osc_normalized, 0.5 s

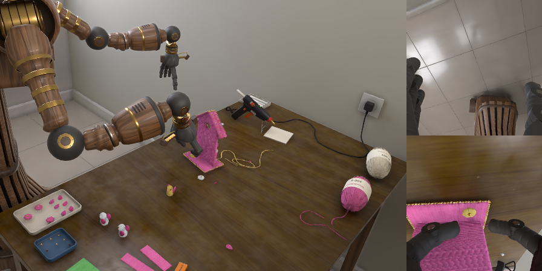R 543 -390 44, 31 23 -92, -37 92 10, 32, tips 0 -26 129, 23 100 131, 0 24 131, -23 102 129. L 699 236 13, 0 0 -100, 0 -100 0, 126, tips 0 76 145, 23 -74 147, 0 -74 147, -23 -74 147. Camera 69 -1421 814, 39 76 -53, 91 -40 9

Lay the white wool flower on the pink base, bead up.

[-0.034, -0.379, -0.039, -0.190, 0.153, 0.274, 0.49, 0.000, 0.000, 0.000, 0.000, 0.000, 0.000, 0.000, 0.000, 0.000, 0.000, 0.000, 0.000, 0.000, 0.000, 0.000, 0.000, 0.000, 0.000, -1.00, 0.000, 0.000, 0.000, 0.000, 0.000, 0.000, 0.000, 0.000, 0.000, 0.000, 0.000, 0.000]
